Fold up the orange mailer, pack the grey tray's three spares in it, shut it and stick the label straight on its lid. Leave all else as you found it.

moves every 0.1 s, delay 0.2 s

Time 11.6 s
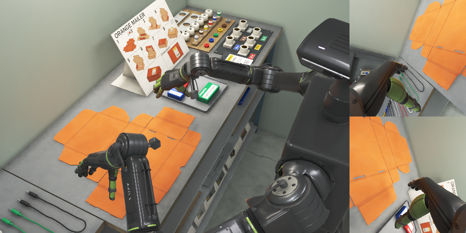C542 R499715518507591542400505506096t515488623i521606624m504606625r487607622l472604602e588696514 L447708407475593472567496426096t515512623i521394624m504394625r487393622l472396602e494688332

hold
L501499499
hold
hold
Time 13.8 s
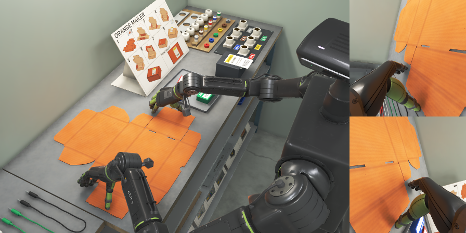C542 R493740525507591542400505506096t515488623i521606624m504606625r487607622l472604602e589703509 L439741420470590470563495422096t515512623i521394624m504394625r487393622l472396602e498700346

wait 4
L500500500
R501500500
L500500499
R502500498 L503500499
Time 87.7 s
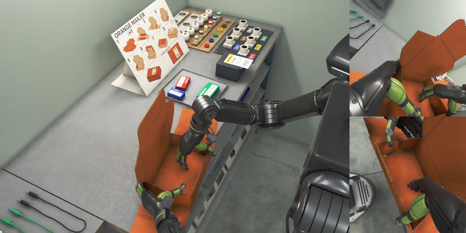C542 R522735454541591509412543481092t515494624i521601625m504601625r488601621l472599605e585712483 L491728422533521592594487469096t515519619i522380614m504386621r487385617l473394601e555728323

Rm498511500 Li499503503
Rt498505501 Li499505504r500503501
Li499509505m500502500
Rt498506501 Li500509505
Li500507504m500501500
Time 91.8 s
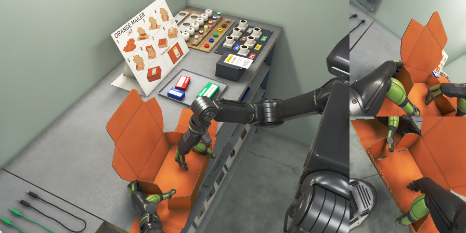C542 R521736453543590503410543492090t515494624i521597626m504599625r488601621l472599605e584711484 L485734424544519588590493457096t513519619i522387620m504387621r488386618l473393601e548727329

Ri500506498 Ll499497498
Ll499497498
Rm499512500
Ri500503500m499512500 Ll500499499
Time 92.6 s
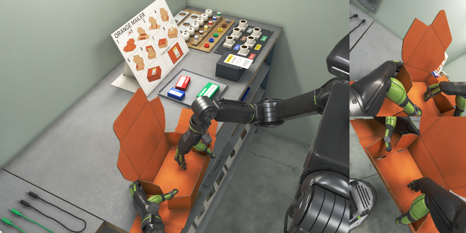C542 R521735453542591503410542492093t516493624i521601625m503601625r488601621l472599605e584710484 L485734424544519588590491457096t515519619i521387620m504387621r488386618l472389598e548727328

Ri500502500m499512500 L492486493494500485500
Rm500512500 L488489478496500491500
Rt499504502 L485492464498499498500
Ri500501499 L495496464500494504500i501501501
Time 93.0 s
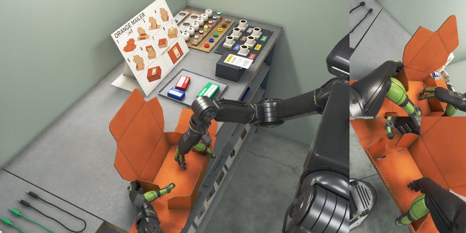C542 R521735453542591503410542493093t516493624i521602625m504600625r488601621l472599605e584710484 L482727419548515586585467459096t515519619i520388620m504387621r488386618l472389598e540722322

L509498472501490509500i501499500
Rt499508502i500499499 L518499479501487512500
Rt499509502 L521498482501486512500i500499499
Rt499509502i500498501 L522499483501486512500
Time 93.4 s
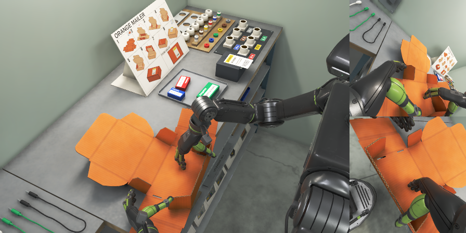C542 R521735453542591503410542493096t515490624i521602624m504601625r488601621l472599605e584710484 L484726405534520592593477471096t515519619i521388621m504386621r488386618l472389597e552722311

Rt499509502 L521500484500485512500
L521501488500485512500
L522502494501486512500
Rm500511499 L523506504501485512500
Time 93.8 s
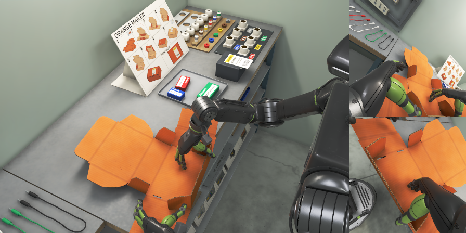C542 R521735453542591504410542493093t515493624i521601625m504601625r488601621l472599605e584710484 L492726399512524596599492490096t515519619i521388620m504386621r488386618l472389597e568723306

L523509514500485511500
L519511524500487508500
L511512530500490506500
Rm500510500 L498508524
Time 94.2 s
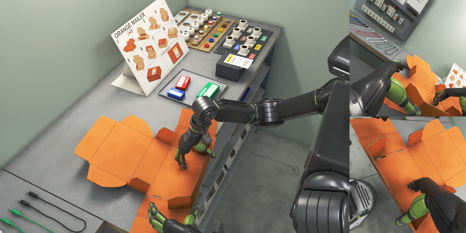C542 R521735453542591504410542493093t515493625i521600625m504602625r488601621l472599605e584710484 L502730403484524596598511514096t515519619i521388620m504386621r488386618l472389597e597726321

Rt499507501m500509500 L487503513499499501500
L482501505
L482501502
Rm500509500 L482501501
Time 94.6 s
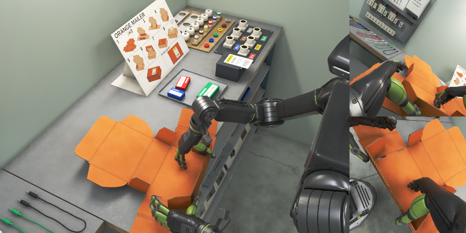C542 R521735453542591504410542493092t515494625i521600625m504602625r488601621l472599605e584710484 L500732409479524595597514518096t515520619i521388620m504386621r488386618l472389597e598728330

Rm501507500 L483500501t499497501
Rt498502500 L488500500t499496501
Rt498501500m501504501 L495499499t498495501
Rt497499500m502502502 L503498495t498494502
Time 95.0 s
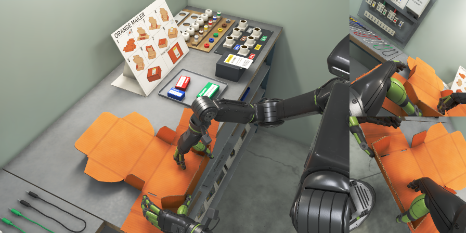C542 R520735453542591504409542494090t516498625i521600625m503605624r488601621l472599605e584710484 L493732409480524595597514517096t516523618i521388620m504386621r488386618l472389597e592730331

Rt497499500m502501502 L509498491
Rt497499500m502500502 L507499493
Rt498500500m502500502 L503499498t500501500
Rt498500500m502499502
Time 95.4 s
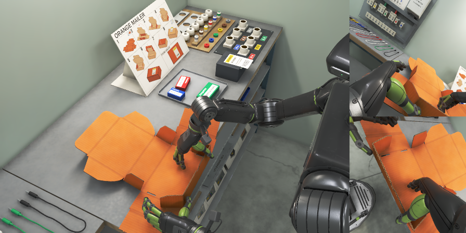C542 R520735453541591504409541494092t515495625i521600625m503605624r488601621l472599605e584710484 L495732407479524595597514518096t515517620i521388620m504386621r488386618l472389597e594729329

Lt501502499
Rt498501500m502498503 L498499499500501499500
Rm502497503 L488493487501507497500
L477486476500514495500e447490445
Rm502496502 L471485477498516492500e438486449
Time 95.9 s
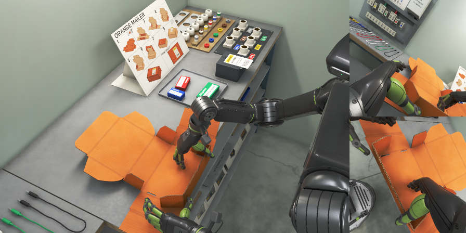C542 R520735453541591504409541494094t515493624i521600625m504604625r488601621l472599605e584710484 L495731406481524595598513516096t515519619i521388620m504386621r488386618l472389597e590729323

Rm502495502 L471487486496514490500e441485467
Rt498502500 L472491497494512488500
Rm502495502 L472493505492511488500
L471495508490510488500
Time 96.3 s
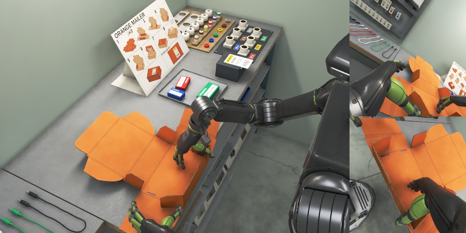C542 R519735453541591504409541494094t515492624i521600625m504603625r488601621l472599605e584710484 L485726398502527596600503497096t515519619i521388620m504386621r488386618l472389597e570724308

Rm501495502 L471495508490509488500
L471495508490509487500
L472495508490510487500t500501500
Rt499503500 L471495508490510488500
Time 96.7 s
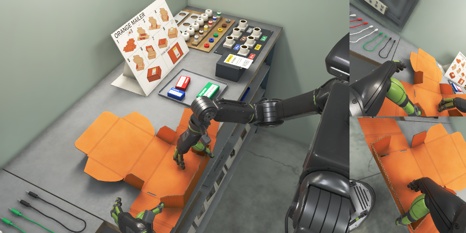C542 R519736453541591504409541494093t515493624i521600625m504601625r488601621l472599605e584710484 L473724400523535591597482482096t515519619i521388620m504386621r488386618l472389597e546718308

L471495509491509489500
Rt499503501 L470496510491508489500
L470499512492508490500
Rt499502501 L468504515493506492500
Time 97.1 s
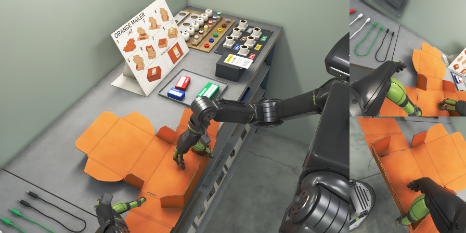C542 R519736453541591504409541494092t515494624i521600626m504601625r488601621l472599605e584710484 L459722403545540579587459471096t515520619i521388620m504386621r488386618l472389597e521707321

L467508516495504494500
Rm501496502 L471510515497502497500
Rt499504501 L477511513
Rm500498501 L480512512
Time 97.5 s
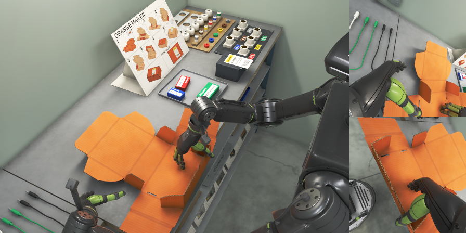C542 R519736453542591504409542493092t515492624i521601625m505599626r488601621l472599605e584710484 L446725409557540572578446467096t515520619i521388620m504386621r488386618l472389597e507697339

Ri501499500m500499501 L482511511
Rm500501500 L489507508
Ri501498500
Rt500504501m500502500
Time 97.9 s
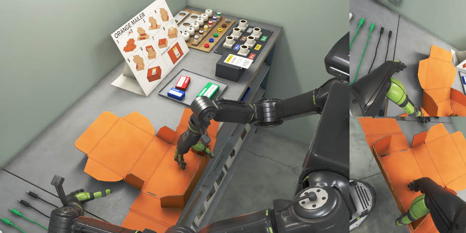C542 R520736453542591503409542493092t515493624i520602625m505597626r488601621l472599605e584710484 L438729413558540571578446467096t515520619i521388620m504386621r488386618l472389597e502689350

Ri501497501m499502500
Ri502496501m499503500
hold
Rt500504501i502496502m499504500 L506498508500500501500
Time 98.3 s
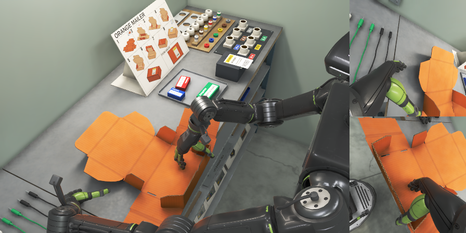C542 R520736453542591503410542493092t515493624i520602625m505598626r488601621l472599605e584711484 L437730414557540571578446468096t515520619i521388620m504386621r488386618l472389597e501687352

Ri502495502 L516497524500501502500
Rm499505499 L526497533501501504500
L530495531505502508500
Ri502494501m499505499 L531493519510502511500
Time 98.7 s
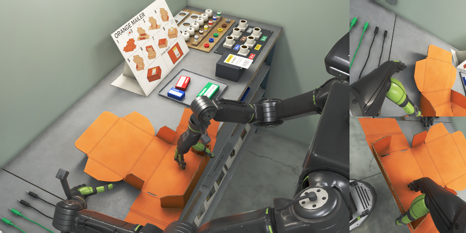C542 R520736453542591503410542493091t515493625i520602625m504598626r488601621l472599605e584711484 L441730420557542571579448467096t515520619i521388620m504386621r488386618l472389597e503691351

Ri502494501 L533491504513501511500
Rm499504499 L536491495514501508500
Ri502493502m499505500 L538492493515501506500
L540494496514500502500e532525476
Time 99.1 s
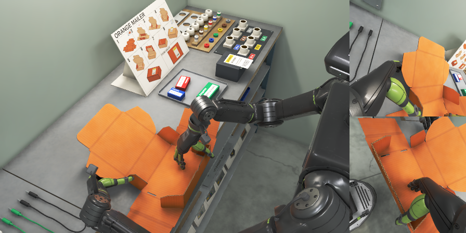C542 R520736453542591503410542493092t515493624i521602625m504599625r488601621l472599605e584711484 L454727426552540576585465460096t515520619i521387620m504386621r488386618l472389597e514706343

Rm500504500 L542498499512499497500i500499500
Rt499504500i502493502 L542501500510499495500
L539504497509500498500i500500501
L533505494508500502500i500502501
